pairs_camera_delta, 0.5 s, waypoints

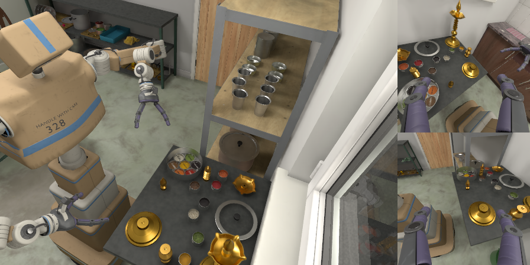R -384 270 921, 45 -6 89, 78 51 -37, 126, tips 0 -74 146, 0 74 147. L -196 -37 1097, 19 98 -11, -80 8 -60, 126, tips 0 75 146, 0 -74 147. Base. Camera 1119, 7 -71 -70

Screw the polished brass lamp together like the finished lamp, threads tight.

R: position x=+6 y=+4 z=+1 rotation rx=-6.1 ry=+1.4 rz=-7.5 grip=-21 thumb thumb_x=+0 thumb_y=+14 thumb_z=-1 index index_x=+0 index_y=-14 index_z=-1 | L: position x=-5 y=-5 z=+2 rotation rx=-0.6 ry=-1.7 rz=+2.4
